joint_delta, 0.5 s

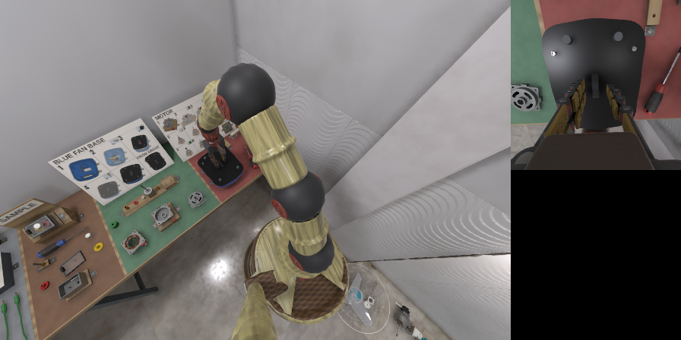R joints -19 30 11 100 0 38 -3, 586 193 918, 0 0 -100, 37 -93 0, 40. Torso joints 230. Camera 41 173 1704, 47 -16 -87, -32 -95 0

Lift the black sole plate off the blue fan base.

R500513512499500473499488
